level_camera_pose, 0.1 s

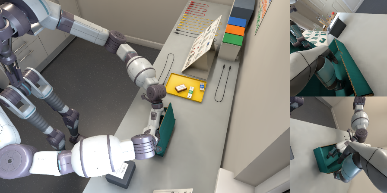R 52 947 443, 46 89 0, -11 6 99, 16, tips 21 32 152, 23 83 154, 9 54 91. L 69 1077 569, 35 93 -14, 34 1 94, 47, tips 17 -11 153, 20 -103 154, 9 -54 88. Base. Camera 1878, -1 79 61, 100 1 0
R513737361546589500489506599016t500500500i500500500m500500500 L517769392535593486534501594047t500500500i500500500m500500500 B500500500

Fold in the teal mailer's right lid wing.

R514737361548588499496503600000t502516496i502486496m500500496 L517774393534593487535501594043t504497501i501501501m500500502
